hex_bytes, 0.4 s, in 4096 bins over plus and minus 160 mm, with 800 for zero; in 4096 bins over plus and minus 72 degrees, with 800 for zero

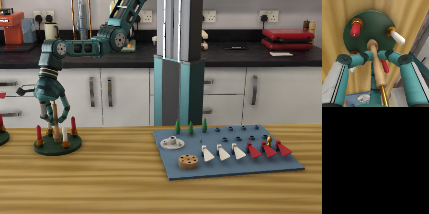R -359 502 1216, 7 99 16, 39 -17 91, 11, tips 0 -14 152, 12 7 151, -12 7 152. Base. Camera 600, 0 35 94, 100 -1 0

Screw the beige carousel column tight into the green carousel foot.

7FC80A8027F78D6369E018007C480A83B8238037D1816802800800800
